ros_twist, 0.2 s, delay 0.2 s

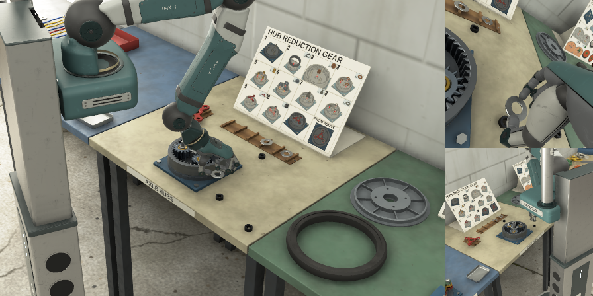R 365 -55 66, 1 4 -100, 96 -29 0, 19, tips 17 22 107, 17 69 108, 6 44 65. Base. Camera -263 -1368 1084, 37 76 -54, 91 -42 3

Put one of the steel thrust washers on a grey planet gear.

twist: {linear: {x: -0.005, y: 0.174, z: 0.024}, angular: {x: 0.06, y: 0.00, z: 0.49}}
gripper: {position: 0.005}
thumb: {thumb_x: 0.000, thumb_y: 0.000, thumb_z: 0.000}
index: {index_x: 0.000, index_y: 0.000, index_z: 0.000}
middle: {middle_x: 0.000, middle_y: 0.000, middle_z: 0.000}
cmd_vel: {linear: {x: 0.000, y: 0.000}, angular: {z: 0.00}}
